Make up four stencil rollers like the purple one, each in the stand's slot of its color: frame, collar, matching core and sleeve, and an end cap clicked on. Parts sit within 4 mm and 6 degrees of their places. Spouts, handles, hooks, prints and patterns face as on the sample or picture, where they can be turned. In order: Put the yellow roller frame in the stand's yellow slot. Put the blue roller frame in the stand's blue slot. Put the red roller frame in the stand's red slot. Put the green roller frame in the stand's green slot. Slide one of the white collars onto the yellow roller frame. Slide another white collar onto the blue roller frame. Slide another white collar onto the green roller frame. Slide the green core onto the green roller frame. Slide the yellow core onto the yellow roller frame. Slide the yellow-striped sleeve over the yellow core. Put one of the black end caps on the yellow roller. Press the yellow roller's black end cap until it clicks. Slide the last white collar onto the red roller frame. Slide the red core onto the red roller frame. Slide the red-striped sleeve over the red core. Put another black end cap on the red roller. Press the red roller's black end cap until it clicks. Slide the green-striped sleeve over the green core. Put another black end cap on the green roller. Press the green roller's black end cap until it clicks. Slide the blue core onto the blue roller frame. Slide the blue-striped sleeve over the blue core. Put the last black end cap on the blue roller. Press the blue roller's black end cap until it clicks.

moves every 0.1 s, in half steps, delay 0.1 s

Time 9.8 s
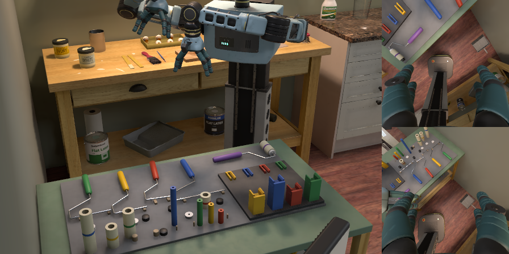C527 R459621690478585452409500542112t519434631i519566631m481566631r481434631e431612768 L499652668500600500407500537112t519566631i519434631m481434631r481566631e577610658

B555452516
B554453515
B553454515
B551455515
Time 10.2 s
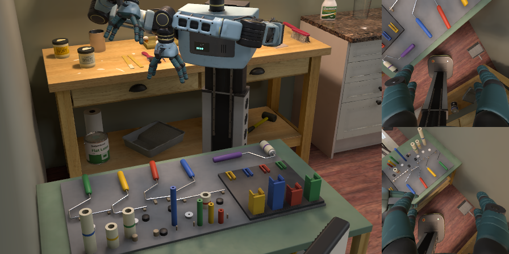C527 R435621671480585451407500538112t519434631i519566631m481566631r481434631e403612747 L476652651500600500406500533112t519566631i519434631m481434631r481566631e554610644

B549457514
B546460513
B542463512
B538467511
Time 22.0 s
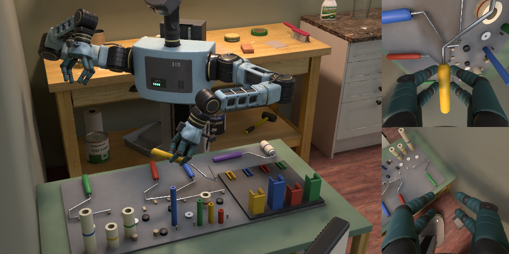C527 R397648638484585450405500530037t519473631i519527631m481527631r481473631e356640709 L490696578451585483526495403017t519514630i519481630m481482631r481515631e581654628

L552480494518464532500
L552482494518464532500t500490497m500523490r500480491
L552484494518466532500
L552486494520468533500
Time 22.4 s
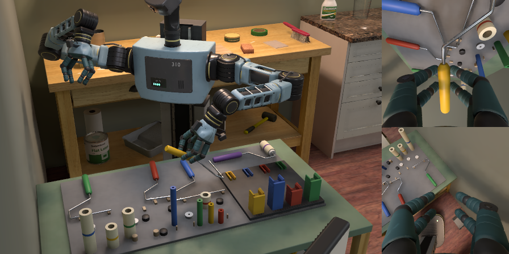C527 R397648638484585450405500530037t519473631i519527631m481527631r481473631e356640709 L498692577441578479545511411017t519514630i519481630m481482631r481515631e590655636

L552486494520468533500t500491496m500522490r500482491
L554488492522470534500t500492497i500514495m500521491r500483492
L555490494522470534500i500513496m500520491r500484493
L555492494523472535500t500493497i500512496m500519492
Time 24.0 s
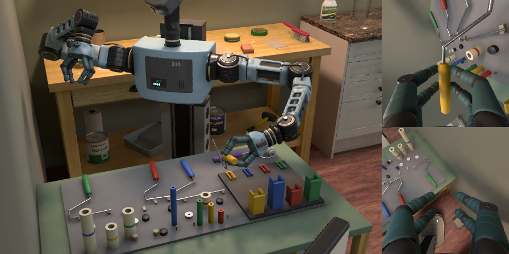C527 R397648638484585450405500530037t519473631i519527631m481527631r481473631e356640709 L532691571410529469538588471017t519514630i519481630m481483630r481515631e603656659

L551528493529490541500t500494498i500509497m500517493r500486494
L551536493529494541500
L554546492527494540500t500493498i500510497m500518492r500484493
L545554495524496533500
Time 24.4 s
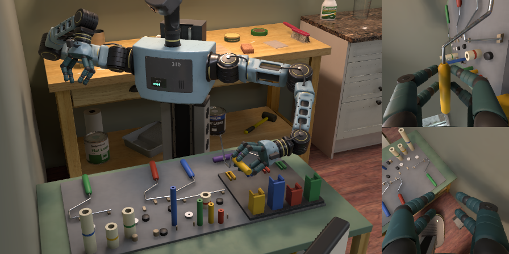C527 R397648638484585450405500530037t519473631i519527631m481527631r481473631e356640709 L541696570406513467518598489017t519515630i519481630m481483630r481516631e602658657

L530556497517498522500
L514544499
L506526501502500504500
L501510503i500509497m500517493r500485494
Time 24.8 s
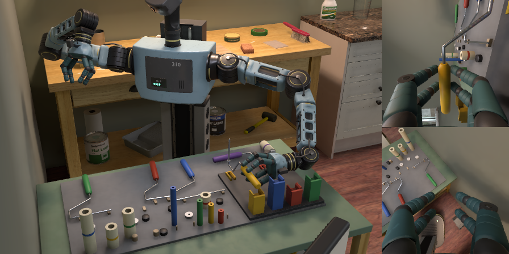C527 R397648637484585450405500531037t519473631i519527631m481527631r481473631e356640709 L547704569406502467502600501017t519515631i519481630m481483630r481516631e599662652

hold
hold
hold
hold
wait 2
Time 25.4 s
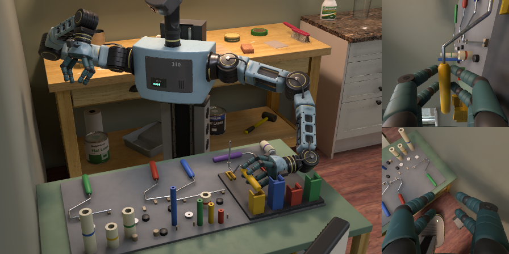C527 R397648638484585450405500531037t519473631i519527631m481527631r481473631e356640709 L547706569406502467502600500017t519515631i519481630m481483630r481516631e599663651

L496498502
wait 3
L499498502
hold
hold
L501506503497500498500
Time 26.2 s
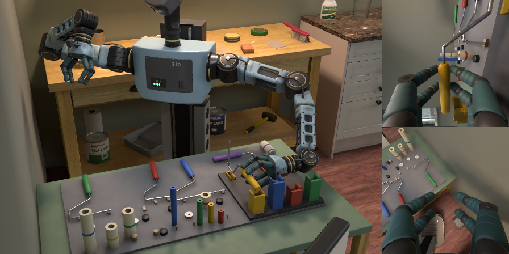C527 R397648638484585450405500531037t519473631i519527631m481527631r481473631e356640709 L546706569406502467502600500017t519515631i519481630m481483630r481516631e599663651

L502514504495500497500
L502522504i500508498r500486495
L501524503e492504486
L500520500
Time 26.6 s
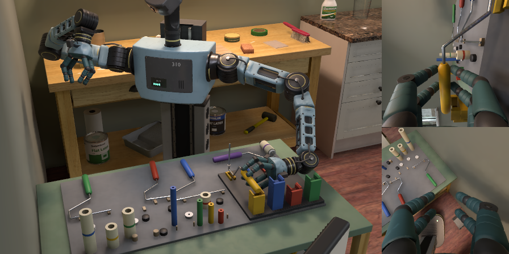C527 R397648638484585450405500531037t519473631i519527631m481527631r481473631e356640709 L547708569406502467503600498017t519515631i519481631m481483630r481516631e599663651

L501516498
L501514498t500494498m500516494
L500514500
Li500508498m500515494r500487495
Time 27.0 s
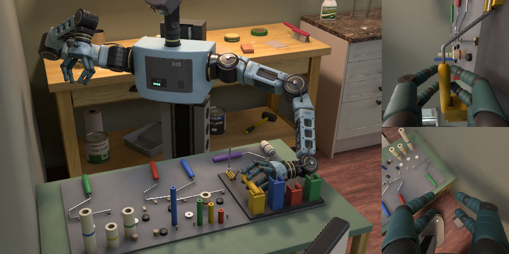C527 R397648638484585450405500531037t519473631i519527631m481527631r481473631e356640709 L547711568406502467503600498017t519515631i519481631m481483630r481516631e597664648

L499504502i500507498
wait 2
L501500503t500496499i500505499m500512496r500490496
Lt500499500i500502500m500504499r500497499
L502498504t500501500i500499500m500499500r500501500
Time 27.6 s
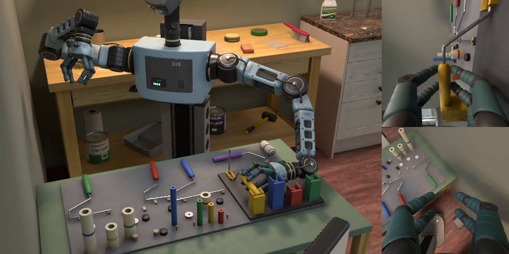C527 R397648638484585450405500531037t519473631i519527631m481527631r481473631e356640709 L547712568406502467503600498018t519515631i519481631m481482631r481516631e597665648

L505498503t500503500i500497500m500497500r500503500
L507498504t500505500i500495500m500496500r500505500
L510498506t500510500i500492500m500492500r500509500
L520498510t500508500i500496500m500494500r500507500
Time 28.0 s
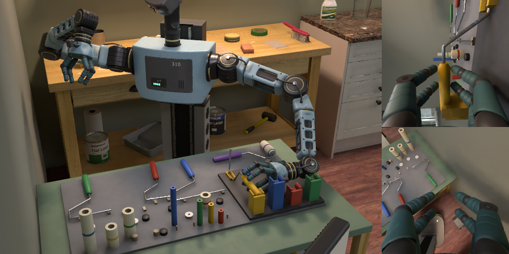C527 R397648638484585450405500531037t519473631i519527631m481527631r481473631e356640709 L548712568406503467503600498026t519519631i519477631m481479631r481520631e597665648

L531498514t500505500i500499500m500497500
L539498516
L544496517
L542484516
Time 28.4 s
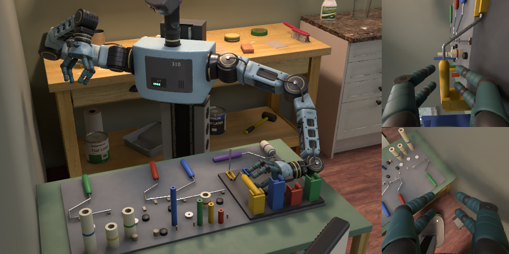C527 R397648638484585450405500531037t519473631i519527631m481527631r481473631e356640709 L553712570406503467503600498035t519525631i519474631m481474631r481525631e598665649

L535470516498500499500
L516448516492500490500
L495434516484500481500
L480434518476502469500
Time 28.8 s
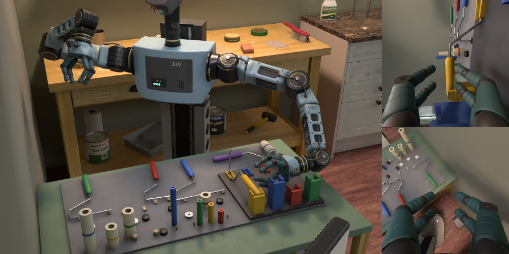C527 R397648637484585450405500531037t519473631i519527631m481527631r481473631e356640709 L558707573406504467506600496035t519526631i519474631m481474631r481525631e600662652

L473444519473504463500
L470456519471506459500
L470464519471508459500
L470470519470510461500
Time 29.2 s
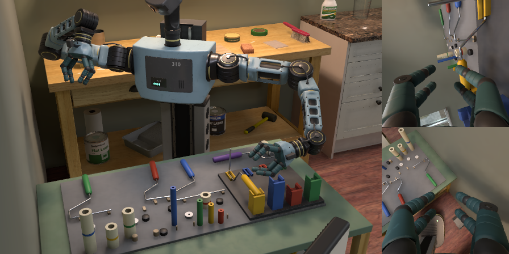C527 R397648638484585450405500531037t519473631i519527631m481527631r481473631e356640709 L554699575408519467526595482035t519526631i519474631m481474631r481525631e604656662

L470474519470510461500
L468476518471512459500
L470478519471514459500
L470480519473516460500
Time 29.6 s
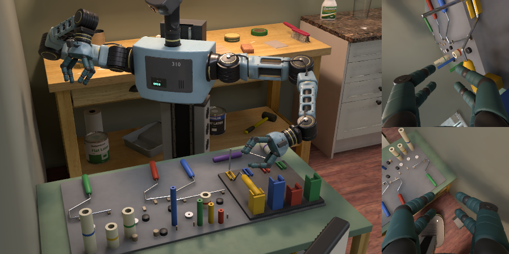C527 R397648638484585450405500531037t519473631i519527631m481527631r481473631e356640709 L549695578412534468545582464035t519526631i519474631m481474631r481525631e605653668

L470484519472518462500
L469486516473520463500
L469488516474520461500
L469488516474522461500
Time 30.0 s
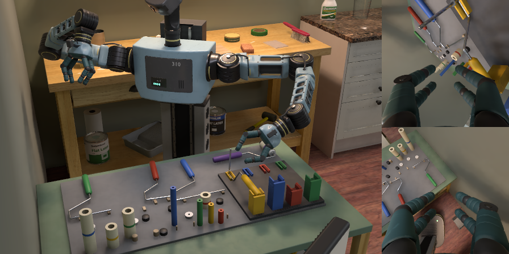C527 R397648638484585450405500531037t519473631i519527631m481527631r481473631e356640709 L544693581418548470557563447035t519526631i519474631m481474631r481525631e605651671

L470490519476524462500e502504501
L470492519475526464500e499502495
L468494518477526465500e499504490
L468498518477528465500
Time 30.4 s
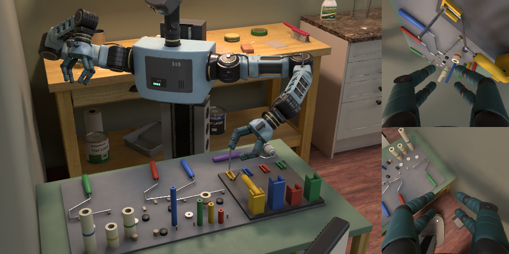C527 R397648638484585450405500531037t519473631i519527631m481527631r481473631e356640709 L539692584426561472560542432035t519526631i519474631m481474631r481525631e605650671

L468498518478528466500
L470500519479530464500
L471502517479532464500
L468504518481534465500
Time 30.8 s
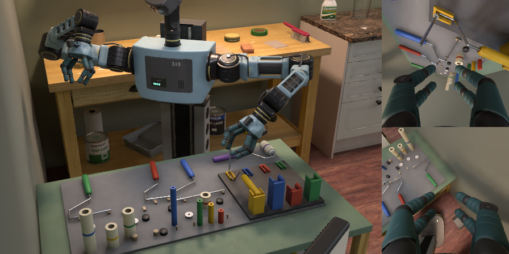C527 R397648638484585450405500531037t519473631i519527631m481527631r481473631e356640709 L534692586435572476554521419035t519526631i519474631m481474631r481525631e605651668

L469504516482534468500
L468506518484534469500
L469506516484536469500
L468508518484538469500
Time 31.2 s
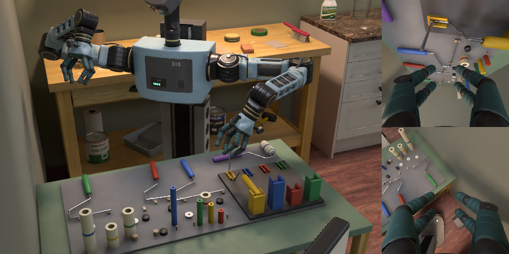C527 R397648638484585450405500531037t519473631i519527631m481527631r481473631e356640709 L529694589445581479539503408035t519526631i519474631m481474631r481525631e604652663

L468508518485538470500
L468510518485538470500
L468510518487540471500
L468512518489540472500
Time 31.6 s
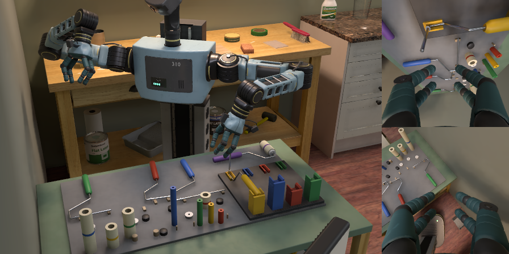C527 R397648638484585450405500531037t519473631i519527631m481527631r481473631e356640709 L524695592456588483517490402035t519526631i519474631m481474631r481525631e602654657

L468512518489542475500
L468512518489542475500
L468514518491544476500
L468514518492544474500
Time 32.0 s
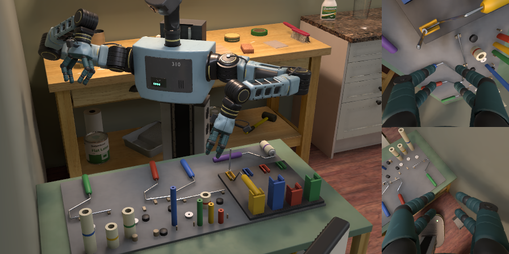C527 R397648638484585450405500531037t519473631i519527631m481527631r481473631e356640709 L519698594466593487492483402035t519526631i519474631m481474631r481525631e598656649

L470516519494544475500
L470516519495544478500
L468516518495544478500e467506454
L468516518496546479500e464506455
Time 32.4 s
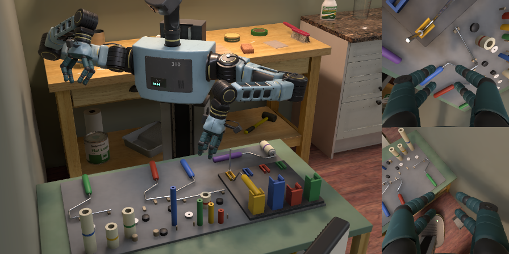C527 R397648638484585450405500531037t519473631i519527631m481527631r481473631e356640709 L514700597476597491465483408035t519526631i519474631m481474631r481525631e593659641

L468516518496546479500
L470518519498548480500
L470520519499548483500
L468520518499548486500
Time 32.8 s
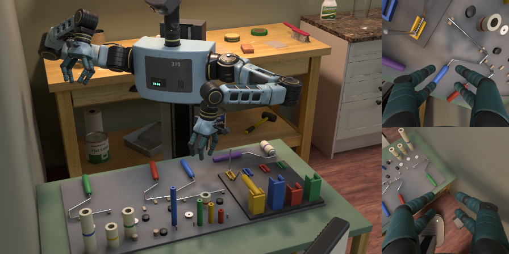C527 R397648638484585450405500531037t519473631i519527631m481527631r481473631e356640709 L509704600486599494440487421035t519526631i519474631m481474631r481525631e587660634

L468520518499548486500
L468522518501548487500
L468526518501548487500
L469534521502548489500
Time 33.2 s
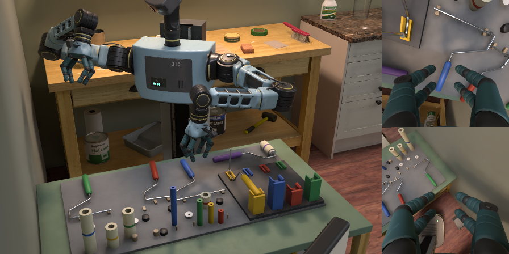C527 R397648638484585450405500531037t519473631i519527631m481527631r481473631e356640709 L504707603493600497420493441035t519526631i519474631m481474631r481525631e581662628

L470540519501548491500
L476544516501538494500
L485544510499526497500
L494532506
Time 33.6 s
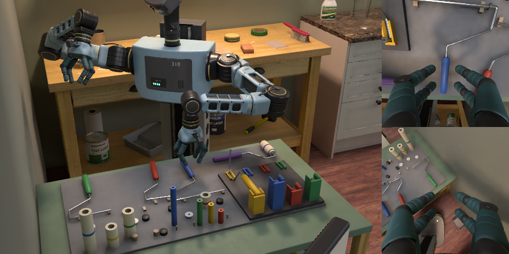C527 R397649638484585450405500531037t519473631i519527631m481527631r481473631e356640709 L499714605498600499407498463035t519526631i519474631m481474631r481525631e575665624

L498518503
hold
hold
hold
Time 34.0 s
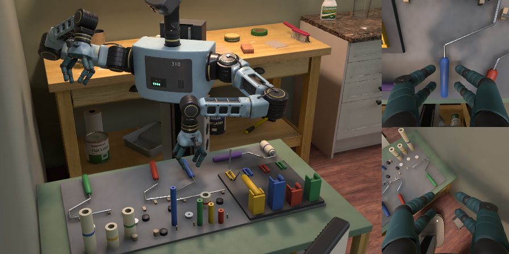C527 R397648638484585450405500531037t519473631i519527631m481527631r481473631e356640709 L499717606498600499406498466035t519526631i519474631m481474631r481525631e574667624

hold
hold
L503500502
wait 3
L501518503501500498500
L500534504
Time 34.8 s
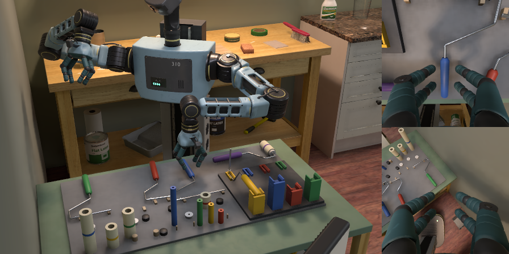C527 R397648638484585450405500531037t519473631i519527631m481527631r481473631e356640709 L499717606498600499406498466035t519526631i519474631m481474631r481525631e574667624

L500548507
L500548507
L501542503
L501532503
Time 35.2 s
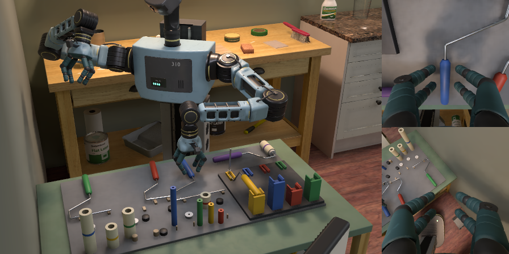C527 R397649638484585450405500531037t519473631i519527631m481527631r481473631e356640709 L499724606499600500406499466035t519526631i519474631m481474631r481525631e574669624

L502518501
hold
hold
hold
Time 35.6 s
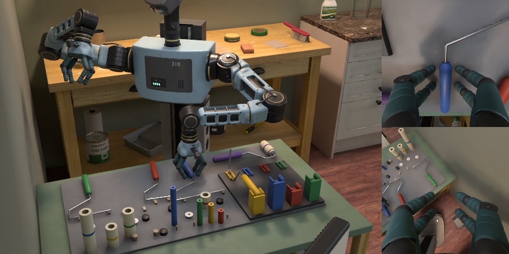C527 R397648638484585450405500531037t519473631i519527631m481527631r481473631e356640709 L499728607499600499406499466034t519526631i519475631m481474631r481525631e574671625

Lt500495500i500505500m500505500r500495500
Lm500510500
Lt500495500m500506500r500495500
Lt500495500i500505500m500505500r500495500
Lt500495500i500505500m500505500r500495500
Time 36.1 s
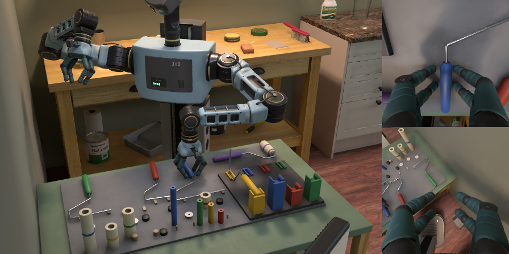C527 R397648638484585450405500531037t519473631i519527631m481527631r481473631e356640709 L499728607499600499406499466028t519521631i519476631m481479631r481521631e574671625

Li500506500
hold
Lt500501500m500500499r500499500
Li500507499
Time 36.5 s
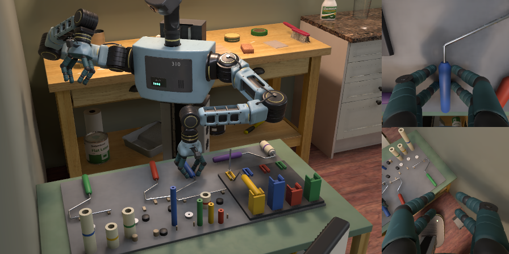C527 R397648638484585450405500531037t519473631i519527631m481527631r481473631e356640709 L499728607499600499406499466025t519518631i519476632m481481631r481518631e574671625

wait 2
Lt500499500m500499500r500500499
Li500507499
hold
Lt500490496i500517494m500514495r500485495
Lt500482492i500531487m500528488r500472487
Lt500479489i500533483m500533482r500468482
Lt500483492i500528486m500530485r500472485
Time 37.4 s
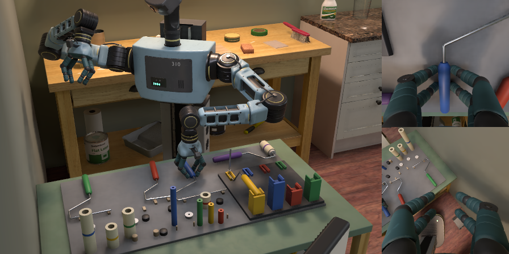C527 R397649638484585450405500531037t519473631i519527631m481527631r481473631e356640709 L499728606499600499406499466017t519514630i519481630m481482630r481515630e574671625

L499498502t500485493i500526488m500527487r500475487
L499482502t500486494i500524489m500525488r500476488
L499458502t500487495m500525489r500477489
L502422501i500523490m500524489
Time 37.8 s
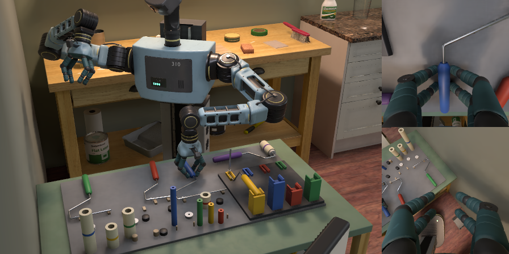C527 R397649638484585450405500531037t519473631i519527631m481527631r481473631e356640709 L499727606499600500406499466016t519513629i519481630m481482630r481514630e574671625

L504394500500496500500r500478489
L513386498500486500500t500487495i500522491m500523490r500478490
L520392493499474502500t500488495i500521491r500479490e512458500
L528418489501462503500m500522490e519464507
